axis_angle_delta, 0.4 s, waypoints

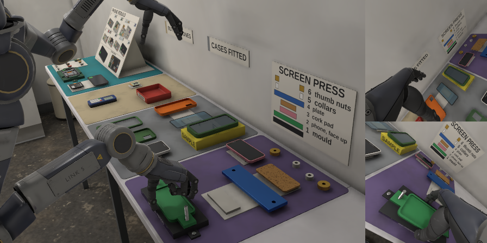R 373 -157 29, 0 -1 -100, 100 1 0, 79, tips 15 1 124, 24 93 125, 6 96 126, -10 41 62, -22 40 57. L 555 252 312, 0 -1 -100, -95 31 0, 96, tips 15 12 123, 21 -106 124, 4 -106 125, -13 -107 122, -28 -104 102. Base. Camera 107 -877 610, 36 82 -44, 89 -44 -9

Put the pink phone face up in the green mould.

right position: 1.2 0.5 3.2; gripper: 7.2; thumb: 0.0 0.2 0.0; index: 0.0 -0.2 0.0; middle: 0.0 -0.3 -0.1; ring: 0.0 -0.1 0.5; little: 0.0 0.0 0.2
left position: -0.1 0.0 0.0; rotation: 0.41 -0.91 -0.03 0.1
